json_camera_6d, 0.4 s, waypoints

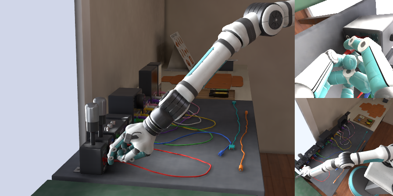R -92 192 1384, -67 68 29, -4 -42 91, 19, tips 0 17 125, 15 -8 147, 8 14 148, 16 -10 103, 22 8 79. Base. Camera 519, 0 -98 -21
{"arm": {"position": [-0.092, 0.192, 1.384], "rotation": [-0.742, -0.597, -0.306, -0.038, -0.419, 0.907], "gripper": 0.019, "thumb": [0.000, 0.017, 0.125], "index": [0.015, -0.008, 0.147], "middle": [0.008, 0.014, 0.148], "ring": [0.016, -0.010, 0.103], "little": [0.022, 0.008, 0.079]}, "base": [0.000, 0.000, 0.000]}

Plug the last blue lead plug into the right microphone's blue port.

{"arm": {"position": [-0.090, 0.194, 1.383], "rotation": [-0.744, -0.594, -0.307, -0.040, -0.418, 0.907], "gripper": 0.029, "thumb": [0.000, 0.033, 0.096], "index": [0.007, 0.004, 0.140], "middle": [0.013, 0.002, 0.142], "ring": [0.012, -0.017, 0.093], "little": [0.020, 0.007, 0.094]}, "base": [0.000, 0.000, 0.000]}
